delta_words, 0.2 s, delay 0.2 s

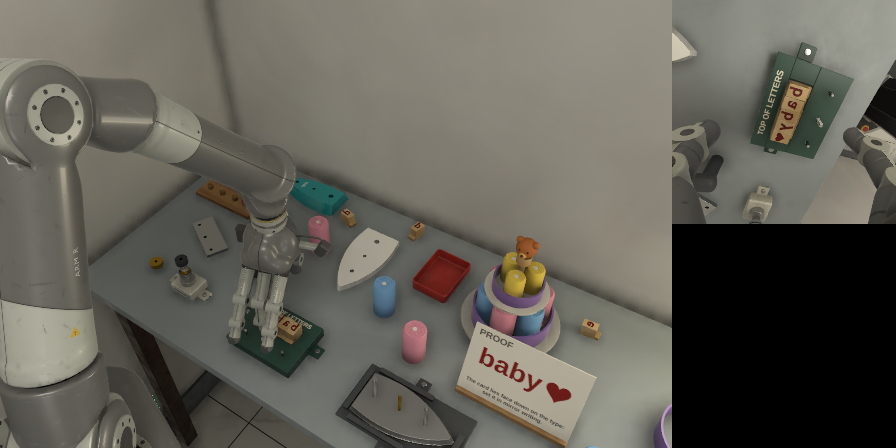R -151 885 721, -2 100 -5, -32 -5 -95, 127, tips 0 -77 176, 30 124 157, 0 72 178, -30 125 157. Base. Camera 996, -4 70 71, 100 5 0

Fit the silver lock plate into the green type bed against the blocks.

R left 19 up 16 away 26 ccw 34 close 28t500511500i500500500m500481500r500500500
